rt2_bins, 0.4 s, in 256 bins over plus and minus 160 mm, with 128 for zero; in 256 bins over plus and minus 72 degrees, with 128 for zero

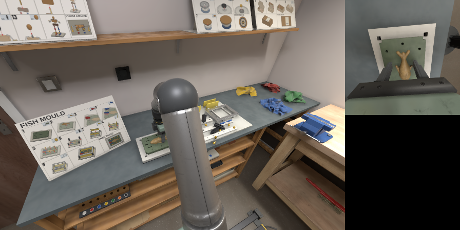R 557 -61 921, 0 0 -100, -100 0 0, 58. Base. Camera 12 114 1510, 73 -33 -60, -41 -91 0

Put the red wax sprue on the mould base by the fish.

0 149 56 151 128 128 128 172 128 128 128
